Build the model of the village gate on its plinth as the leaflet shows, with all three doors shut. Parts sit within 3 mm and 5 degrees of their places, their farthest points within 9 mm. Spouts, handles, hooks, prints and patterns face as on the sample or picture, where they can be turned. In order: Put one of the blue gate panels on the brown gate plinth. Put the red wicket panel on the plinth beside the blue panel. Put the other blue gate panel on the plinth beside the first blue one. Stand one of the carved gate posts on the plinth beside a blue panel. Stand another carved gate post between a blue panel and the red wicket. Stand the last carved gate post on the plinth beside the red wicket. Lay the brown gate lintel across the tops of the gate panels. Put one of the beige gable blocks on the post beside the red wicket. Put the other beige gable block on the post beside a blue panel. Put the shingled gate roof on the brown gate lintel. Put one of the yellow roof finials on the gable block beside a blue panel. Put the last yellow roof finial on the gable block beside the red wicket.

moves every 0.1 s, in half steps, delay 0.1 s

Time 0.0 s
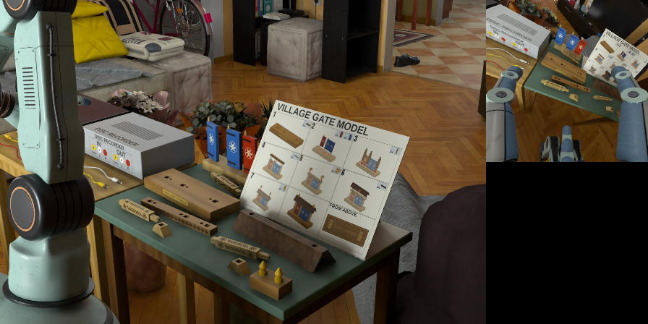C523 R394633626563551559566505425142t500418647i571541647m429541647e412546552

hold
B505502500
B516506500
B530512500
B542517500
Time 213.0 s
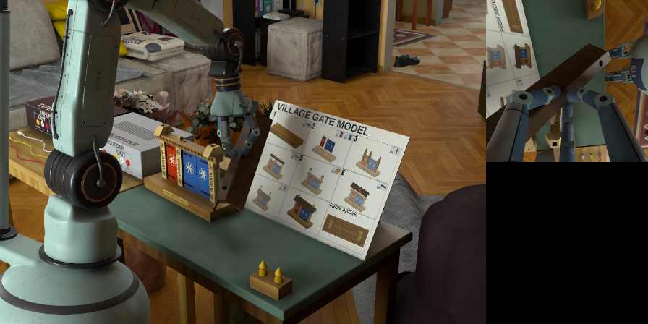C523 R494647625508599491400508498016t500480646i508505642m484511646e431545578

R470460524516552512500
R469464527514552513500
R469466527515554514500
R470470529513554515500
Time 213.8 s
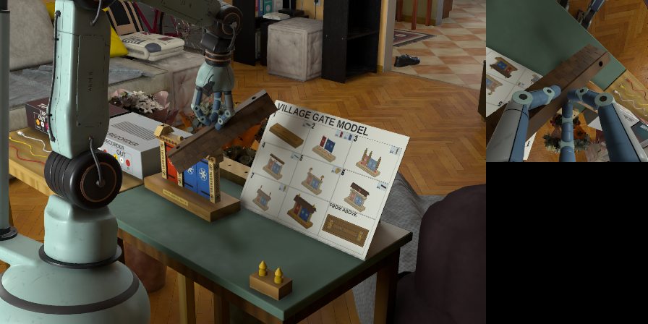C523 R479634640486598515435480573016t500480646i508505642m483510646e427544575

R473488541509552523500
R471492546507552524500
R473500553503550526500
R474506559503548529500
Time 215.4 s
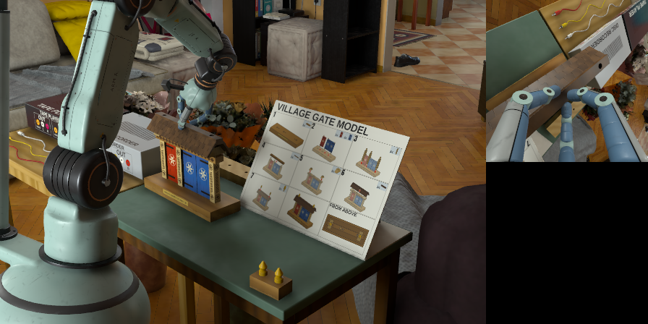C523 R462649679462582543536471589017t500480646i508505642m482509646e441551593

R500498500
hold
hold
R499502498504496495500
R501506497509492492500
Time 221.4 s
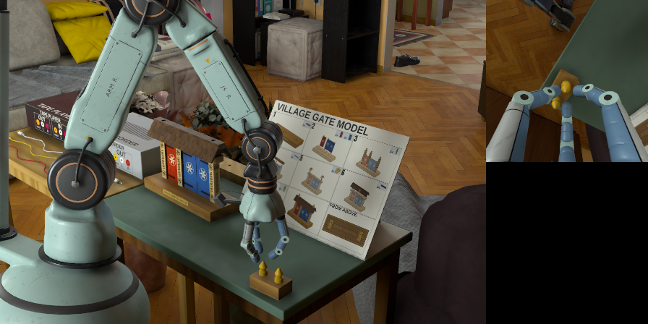C523 R510688567501600500566499575024t500480647i517510647m483510647e460554576

R502544499
R498528501
hold
R500500500
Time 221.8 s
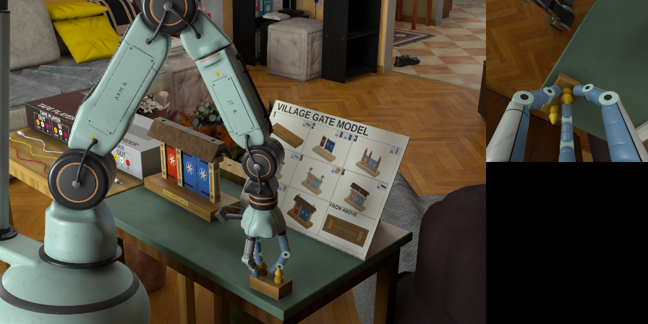C523 R511694566501600500566499575024t500480647i517510647m483510647e466557576

hold
Rt500506500i495497500m504497500
hold
Rt500506500m505497500
Rt500506500i495497500m505497500
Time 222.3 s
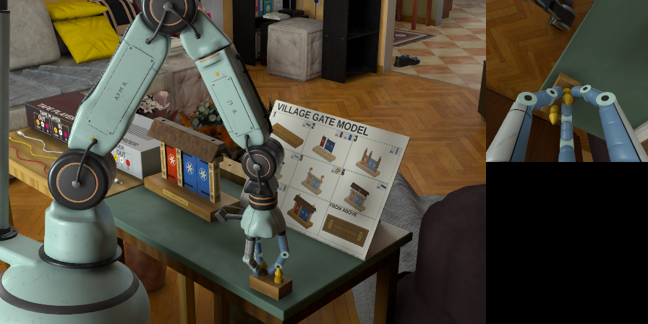C523 R511694566501600501566499575015t500485647i513508647m486508647e466557576

Rt500502499i499499499m501500499
Rt500505497i495497497m505497497
Rt500506496i492495495m508496495
hold
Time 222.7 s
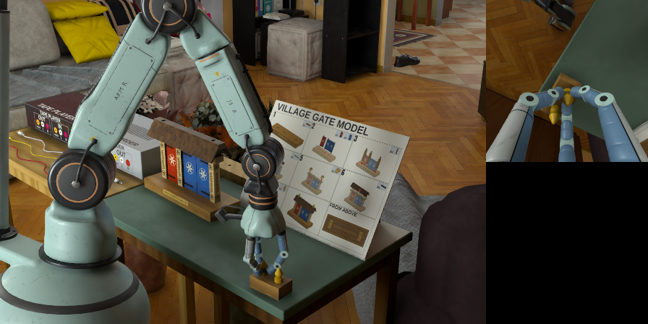C523 R511694566501600500566499575011t500487646i512507646m487507646e466557576

Rm507496497
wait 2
R500480500
R500456500
R500432500t500506498i491496496m508496496
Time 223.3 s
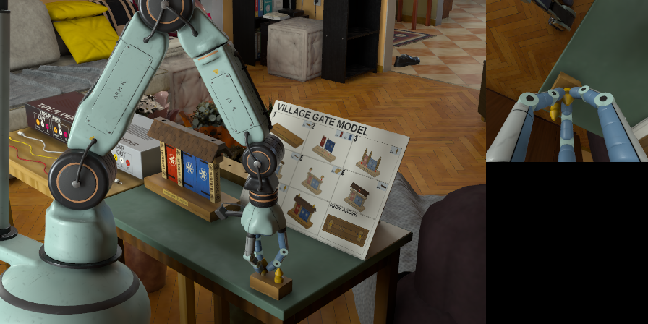C523 R511689566501600501566499575011t500487646i512507646m488507646e462554576

R500414500500496500500t500507497i490495495m509495495
R500394500500490500500t500508496i489494494m510494494
R501382502500486500500
R497382506498480501500
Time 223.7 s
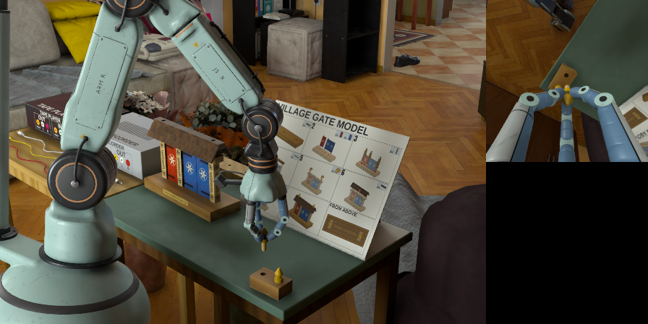C523 R511667567502600501561498579010t500488646i511507646m488506646e444548576

R494390517498476501500
R487402546501472502500
R477420576501468502500
R469444599500466500500
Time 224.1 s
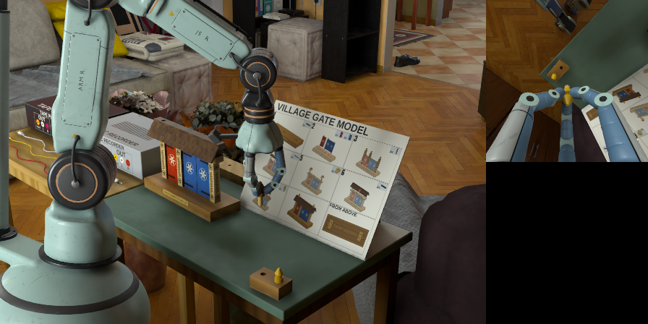C523 R507644579502600500541499591010t500488646i511507646m488506646e428545576

R464462613500464500500
R463476620501466502500
R462486623501466502500
R461494624501468502500
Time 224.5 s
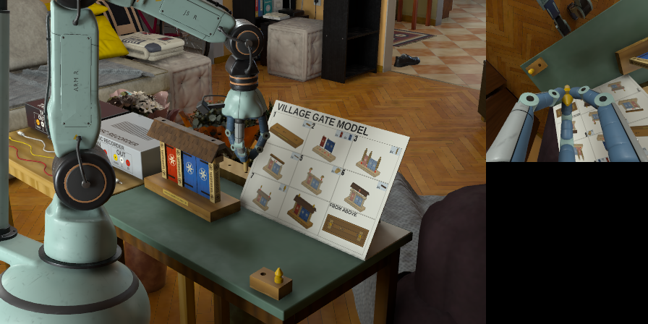C523 R499639601502600499520500598010t500488646i511507646m488506646e422544574

R461498624503470501500
R461502624503472501500
R462504626503474501500
R462506626503476501500
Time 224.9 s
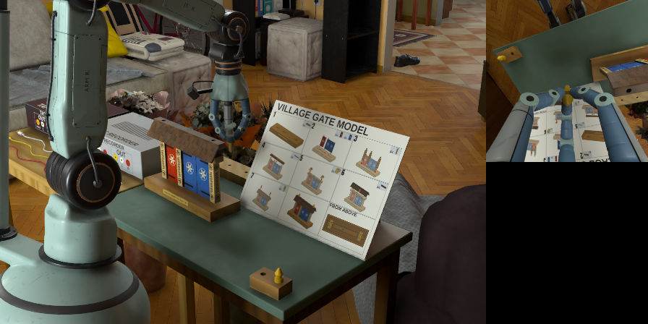C523 R490639632502600500496500600010t500488646i511507646m488506646e427545575

R461508624503478501500
R464510611503480501500
R470512596501484502500
R479514568501490502500
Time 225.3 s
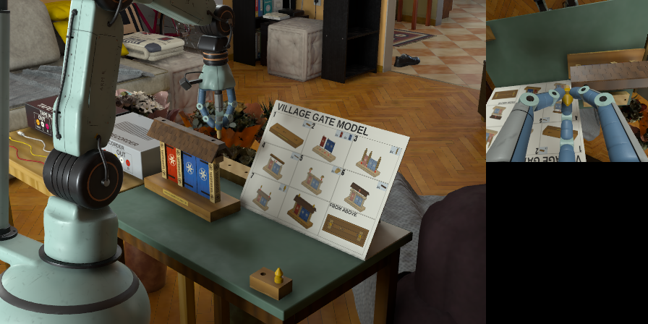C523 R483640652502600500484501599010t500488646i511507646m488506646e435547585

R488516539
R495512515i489494494m511495495
R498506504503500501500
hold
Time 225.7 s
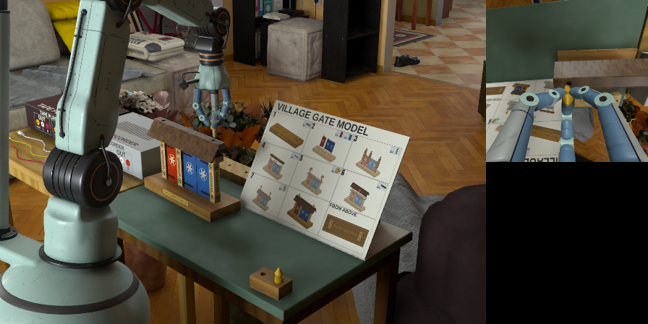C523 R481642657501600501483500598010t500488646i511507646m488507646e436548588

hold
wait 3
R500502500
R502504499501500502500
R502506499502500503500
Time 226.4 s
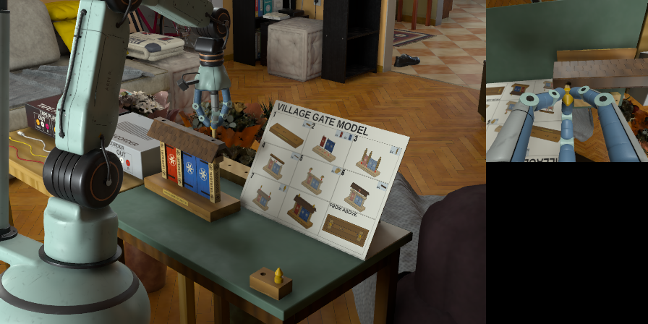C523 R482643657501600501483499598010t500488646i511507646m488507646e436548588

R501508497
R501508497501500502500
R502508499
R502510499
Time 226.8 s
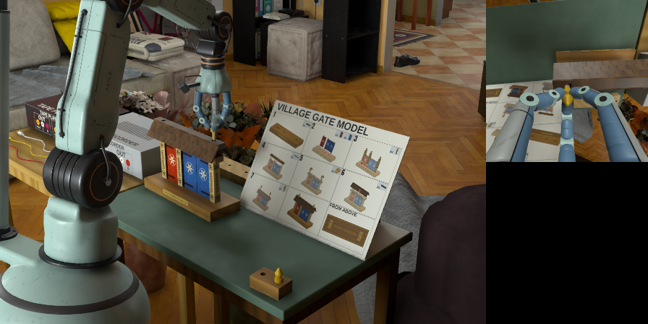C523 R482644657499600502483498598010t500488646i511507646m488507646e437549588

R500512500
R500514500
R500518500498500501500t500505498i490495495m509496495
R500522500t500503499i493497497m506497497
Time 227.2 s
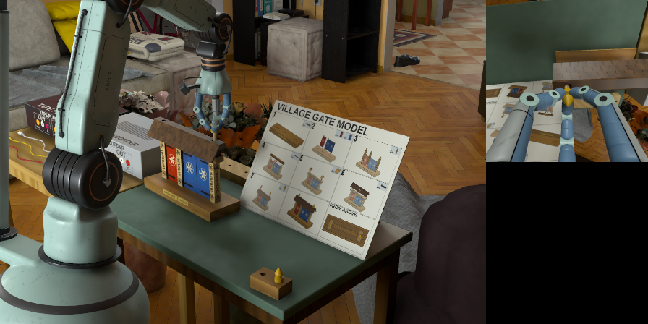C523 R482645657500600502483497598009t500488646i512507646m489507646e437549589

R500500500t500504498i493496497
hold
R500502500500500500500
Rt500506498i492495496m508496497
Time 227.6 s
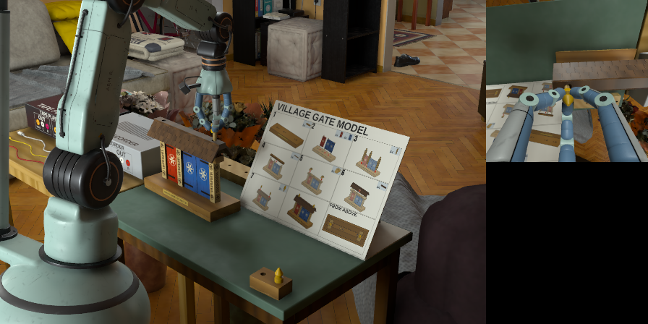C523 R482645657499600502483498598010t500488646i512507646m488507646e437549589

R500502500t500507497i491495495m508495496
Ri490494495m509494495
R500496500t500508496i489494494m510494494
R499484498
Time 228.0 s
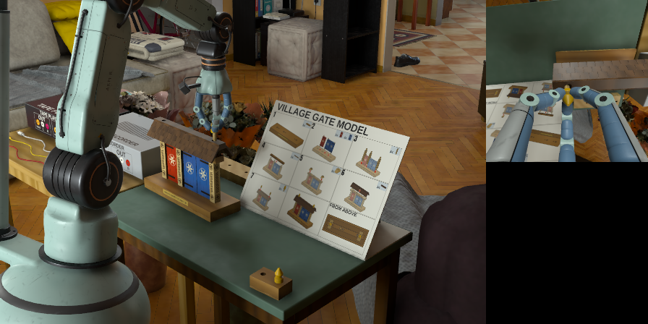C523 R482644657499600502483498598010t500488646i512507646m488507646e437549588

R499480498
hold
hold
hold
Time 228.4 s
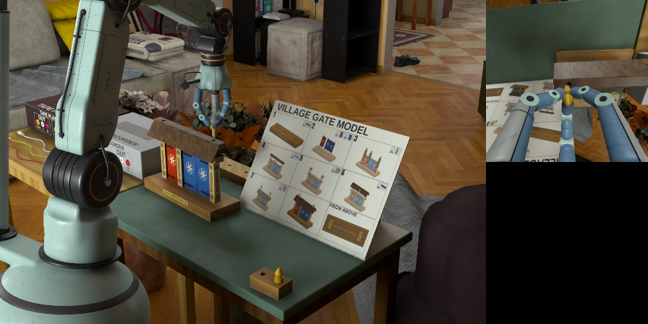C523 R482642657499600502483498598009t500488646i512507646m489507646e436548587

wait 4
R501502502
R499506503499500503500
R498508504
R499508505500500504500
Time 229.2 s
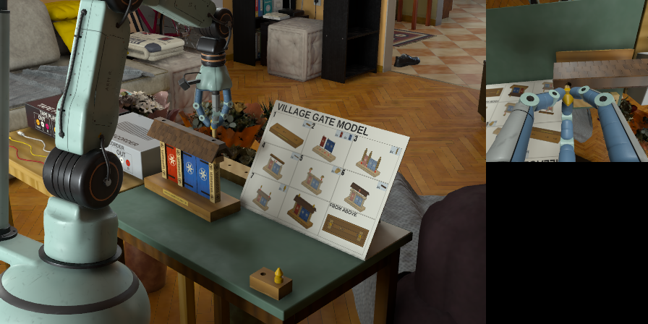C523 R481643657498600501483498598009t500488646i512507646m489507646e437549589

R499508503
R500510500
R500512500
R498512501
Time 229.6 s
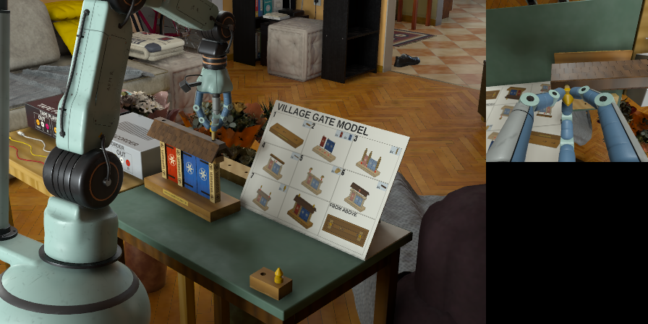C523 R481645657496600502483498598009t500488646i512507646m489507646e438549590

R500510500
R500510500
R500512500
R500512500
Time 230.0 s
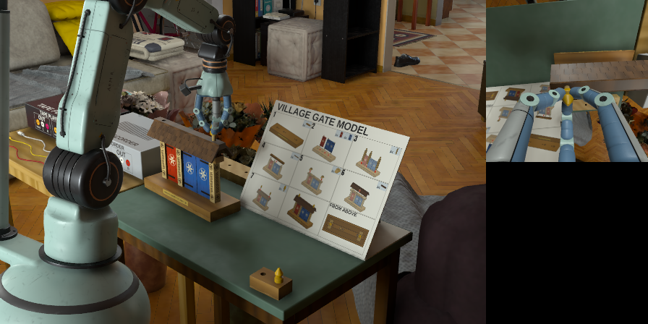C523 R481647658497600502483498598009t500488646i512507646m489507646e438550590

R500512500
R500512500
R500512500
R500512500
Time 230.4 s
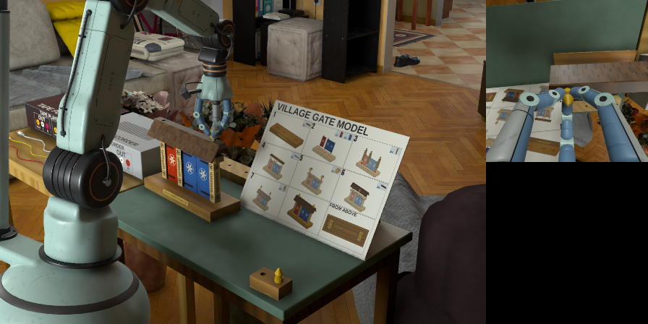C523 R481650657496600502483498598009t500488646i512507646m489507646e439550591

R500512500
R500512500
R500514500
R500518500m510495495
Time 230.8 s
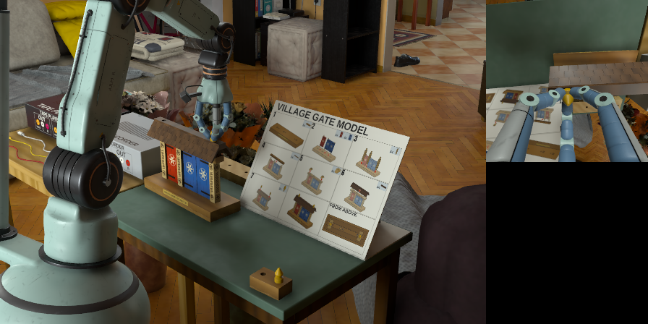C523 R481651658497600502483497598009t500489646i512507646m489507645e439550591

R501500502500500500500t500505498i492496496m507497497
R500500500t500504499i493496497m505497498
Rt500505498m507496497
Rt500506497i491495495m508495496
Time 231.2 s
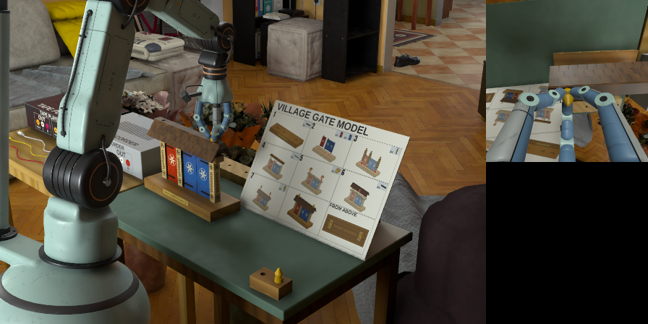C523 R481651658497600502483497598010t500489646i512507646m488507646e439550591

Rt500507497i490494495m509494496
Rt500507496i489493494m510494495
R500502500498500501500t500507497i490494495m509494496
R498500501t500503499i495497498m504498498
R498498501t500499500i500501500m499500500
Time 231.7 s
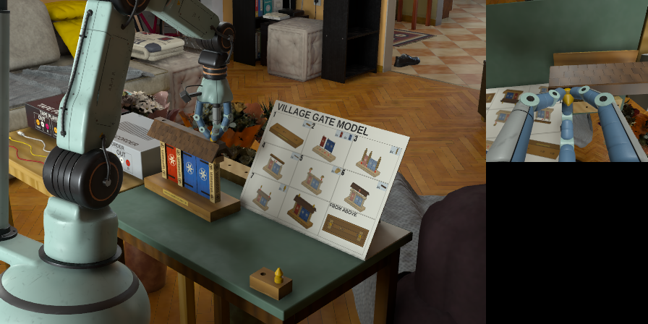C523 R481650658496600502483498598010t500488646i512507647m489507646e439550591

R499498498t500498500i502502500m498502500
Rt500496500i504503500m496503500
R500498500t500493500i505503500m495503500
Ri504502500m495503500
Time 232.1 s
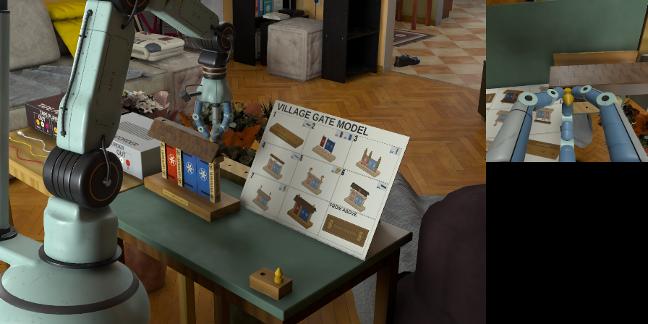C523 R481650657496600501483498598021t500483646i516510647m484510646e439550591

Rm498501501
Ri501500500
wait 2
R500482500
R501466497
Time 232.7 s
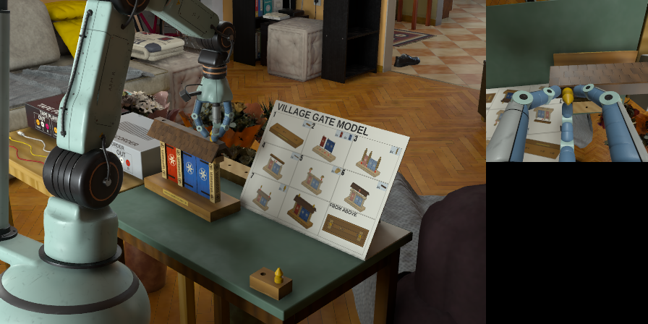C523 R481650657496600501483498598024t500480646i518510647m483510647e438550591

R506466483500502500500
R515478462500506500500
R525494435500518500500
R532508412497530499500
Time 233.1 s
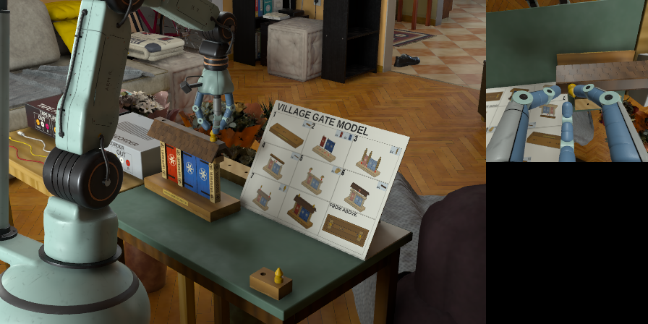C523 R483644652497600502487498599024t500480646i518510647m483510647e436548585

R537522400497536499500
R539532392497542499500
R540536389497546499500
R542538388496548498500
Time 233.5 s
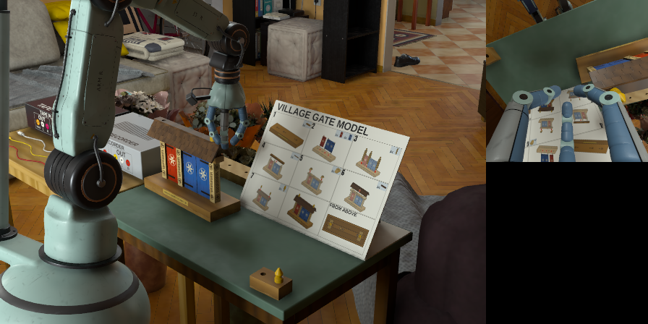C523 R492649629497600502515499599024t500480646i518510647m483510647e433546579

R543542390496548498500
R541544391497550499500
R541546391497552499500
R540548394496550498500
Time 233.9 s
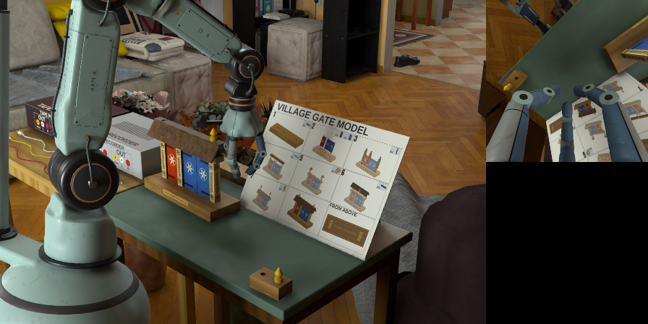C523 R501658605498600502550499586024t500480646i518510647m483510647e435546579

R541550395496548498500
R541552395496546498500
R541554395497544499500
R539554399499540498500
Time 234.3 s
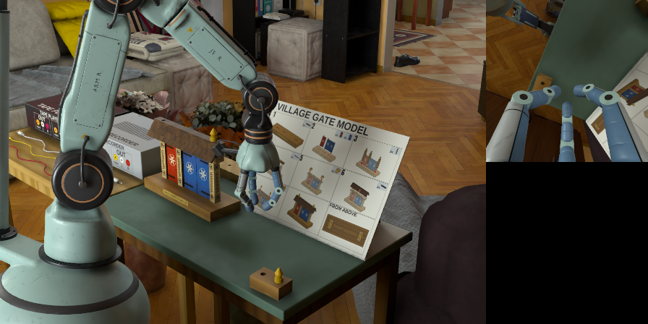C523 R510669581499600501577500563024t500480646i518510647m483510647e447549578

R537554407498536497500
R531552422496528498500
R522546446497516499500
R513538470
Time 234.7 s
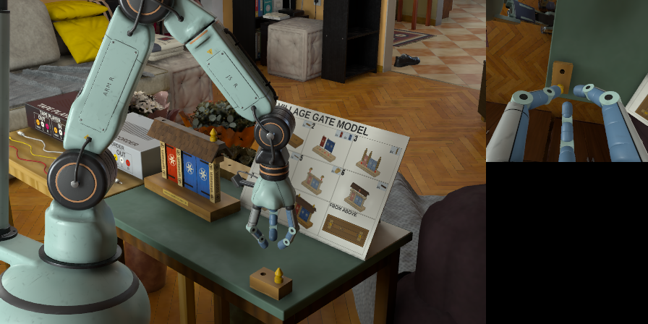C523 R517680563500600501590499543024t500480646i518510647m483510647e460553574

R505522488
hold
hold
hold
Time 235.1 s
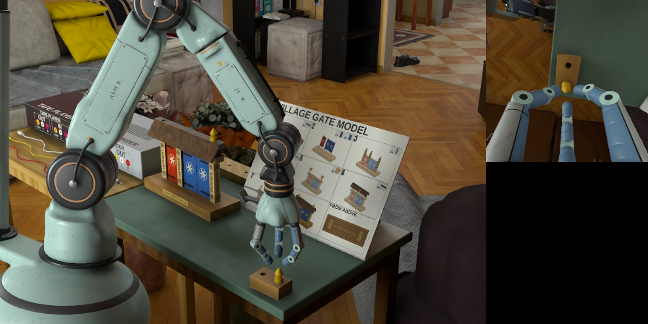C523 R518684560500600501591499542024t500480646i518510647m483510647e463555573

hold
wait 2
R505518497
R508536493499502498500
R506546494
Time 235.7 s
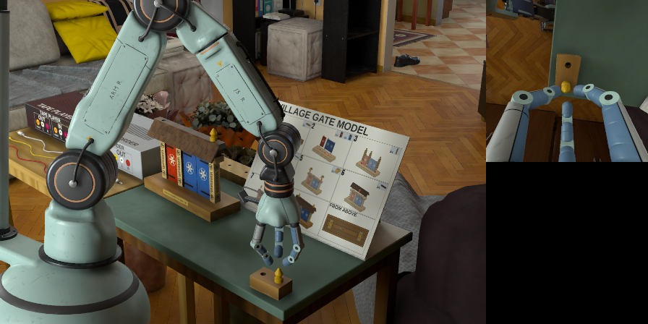C523 R519687560501600500591499542024t500480646i518510647m483510647e466556573

R501544497
R498528501
hold
R500500500
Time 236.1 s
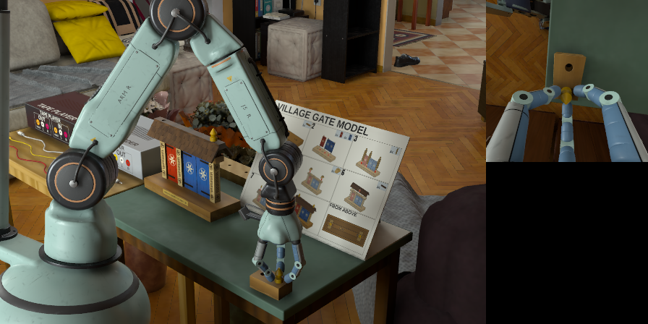C523 R519694559501600500591499542024t500480646i518510647m483510647e471559572

hold
Rt500504500i496497500m505497500
hold
Rt500504501i495497500m505497500
Rt500504501i495497500m505497500
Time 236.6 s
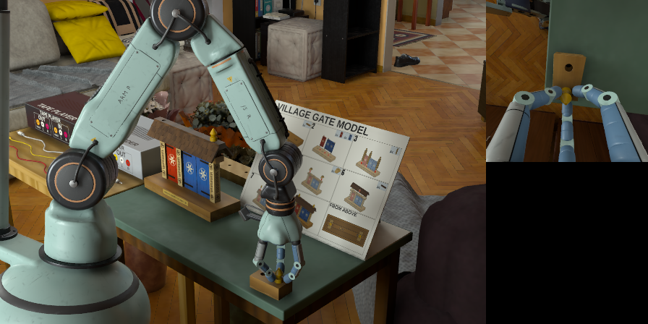C523 R519694559501600500591499542015t500484647i514508647m487508647e471559572

Rt500505500i495497500m505497500
Rt500500499i497499499m501499499
Rt500504498i495497497m505496497
Rt500507496i492496495m508495494
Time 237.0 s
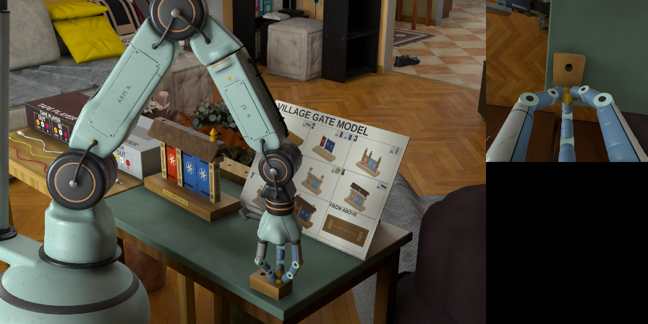C523 R519694559501600500591499542013t500485647i512507647m488507648e470559572

Ri493496496m508495495
hold
Rt500507497i493495496m507495496
Rt500508497i492494496m508495496
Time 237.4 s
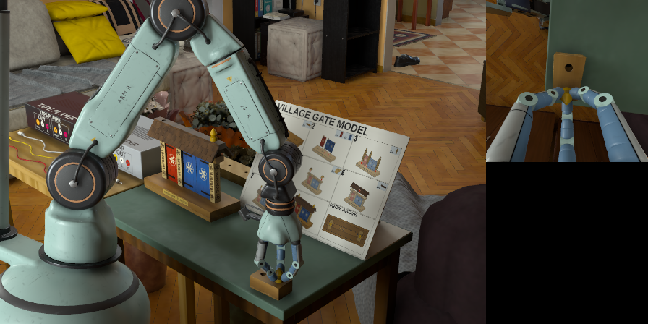C523 R519694559501600500591499542010t500486646i511507646m490506646e470559572

hold
R500498500
R500480500
R500456500
